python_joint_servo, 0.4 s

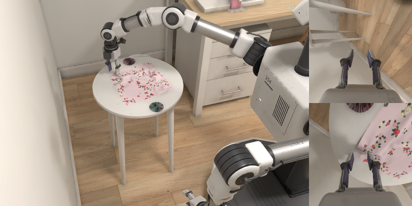R joints 115 35 47 -15 -64 -69, 630 -596 656, 0 1 -100, -68 73 0, 38. L joints 102 2 104 95 -51 -88, 484 91 481, 7 -78 -62, -14 61 -78, 40. Torso joints 371. Camera 813 688 1662, -21 -69 -70, -96 29 0
right.servo_j([2.005, 0.605, 0.820, -0.260, -1.126, -1.200])
right.gripper.move(0.038)
left.servo_j([1.785, 0.038, 1.816, 1.654, -0.892, -1.529])
left.gripper.move(0.040)
torso.move(0.371)

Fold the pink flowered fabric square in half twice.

right.servo_j([2.020, 0.614, 0.842, -0.281, -1.119, -1.482])
right.gripper.move(0.043)
